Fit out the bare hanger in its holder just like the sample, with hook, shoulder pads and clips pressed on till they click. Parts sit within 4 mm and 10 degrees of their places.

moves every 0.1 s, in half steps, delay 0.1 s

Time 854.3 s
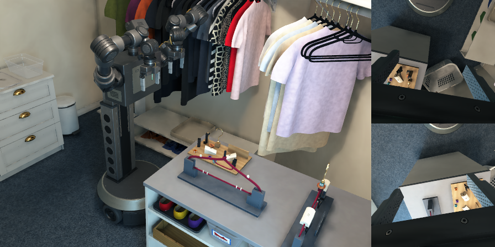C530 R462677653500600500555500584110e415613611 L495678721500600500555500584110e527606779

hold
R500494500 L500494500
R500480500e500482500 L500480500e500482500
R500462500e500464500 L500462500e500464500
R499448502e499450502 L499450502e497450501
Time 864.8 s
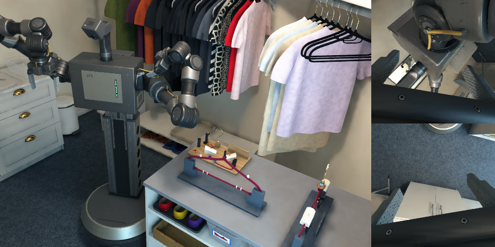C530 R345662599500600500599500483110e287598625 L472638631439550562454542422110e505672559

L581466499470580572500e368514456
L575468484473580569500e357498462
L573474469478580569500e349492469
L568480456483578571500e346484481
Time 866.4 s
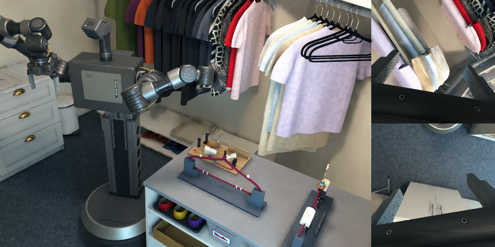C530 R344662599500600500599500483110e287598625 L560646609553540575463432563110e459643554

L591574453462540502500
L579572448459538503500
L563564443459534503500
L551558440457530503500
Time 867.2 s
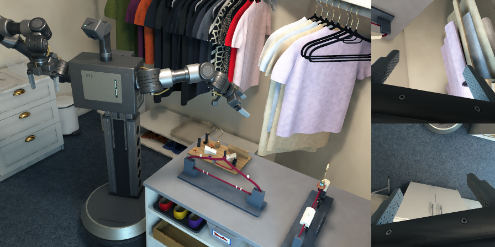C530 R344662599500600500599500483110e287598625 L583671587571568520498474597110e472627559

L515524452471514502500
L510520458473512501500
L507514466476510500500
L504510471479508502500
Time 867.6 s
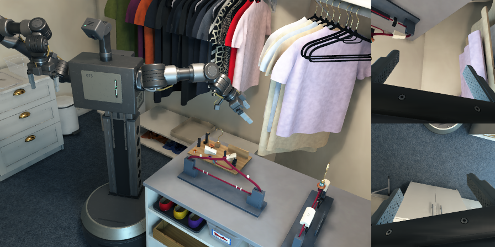C530 R344662599500600500599500483110e287598625 L585675579571570501506492599110e476623562

L502508477486506502500
L500504485491504500500
L501502492496502500500
hold
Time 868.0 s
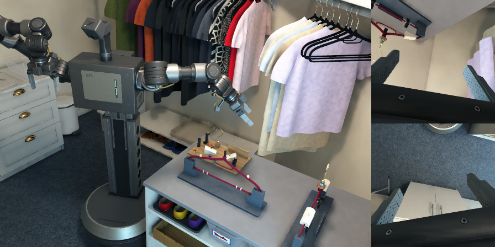C530 R344662599500600500599500483110e287598625 L585676575570571494509500600110e477621563

hold
hold
L493506515497498503500
L486512531495494506500
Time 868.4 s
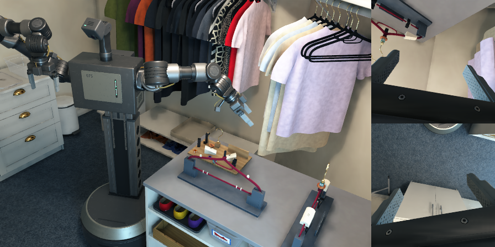C530 R344662599500600500599500483110e287598625 L585677576570571493509500600110e477621563

L478522554490488513500
L472532573487482518500
L465544592483478523500e541460532
L460554603482474525460e553458539
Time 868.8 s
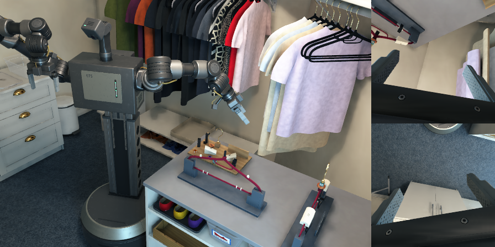C530 R344662599500600500599500483110e287598625 L580683589562578494498509600110e482616567

L459560606483472528460e565460545
L459560606485472528460e573468548
L459560606485472528460e582472552
L458560608488470527460e587478559
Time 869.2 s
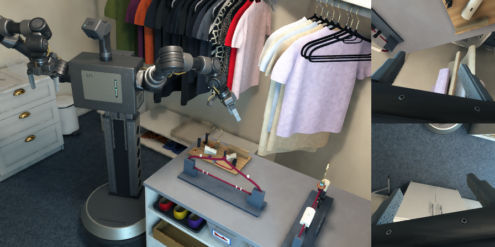C530 R344662599500600500599500483110e287598625 L571695610548588495476518595078e497609576

L458560608489468528460
L459560606489468528471
L458562604492468527500
L458564602493470525500
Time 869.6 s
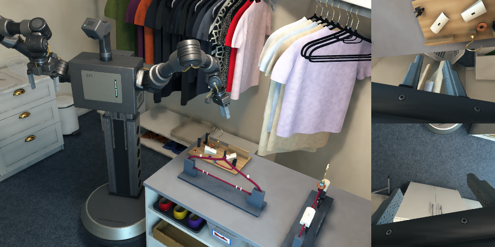C530 R344662599500600500599500483110e287598625 L563707632531595497453518586034e516607590

L456570598496470524500
L455574596496470524500
L455578594496468523500
L456580588498470523500
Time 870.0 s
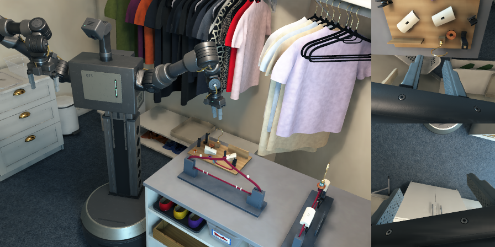C530 R344662599500600500599500483110e287598625 L554722651515599498433512574034e536615605

L463578573499472522500
L470572557501476518500
L480558535501480513500
L490544517502486510500
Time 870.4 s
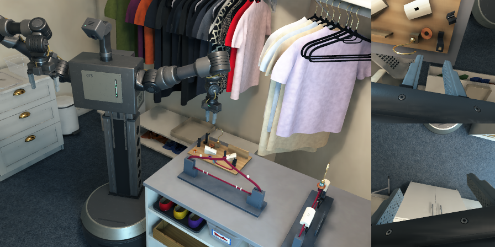C530 R344662599500600500599500483110e287598625 L548736663503600499421503561034e548628616

L496524505502492505500
hold
hold
L499498502
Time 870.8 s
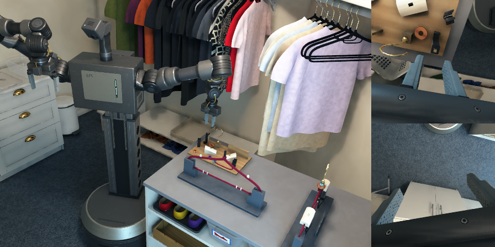C530 R344662599500600500599500483110e287598625 L548740664500600500419500558034e550631616

hold
L497506501
L496520500500498500500
L494538499
